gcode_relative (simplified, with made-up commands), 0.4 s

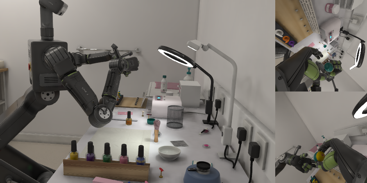R 469 -15 273, 20 94 -27, 96 -14 24, 34, tips 15 21 124, 24 69 126, 6 70 125, -10 43 56, -22 41 51. L 483 56 253, -20 -95 25, -21 29 94, 61, tips 15 -9 124, 24 -84 126, 7 -84 126, -10 -40 66, -21 -40 59. Base. Camera -150 -1512 455, 40 89 -21, 91 -41 3

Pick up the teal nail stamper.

T1 G91 G1 X0.0 Y0.0 Z0.0 A0.0 B0.0 C0.0 S19.2
T2 G91 G1 X-7.9 Y-36.2 Z10.1
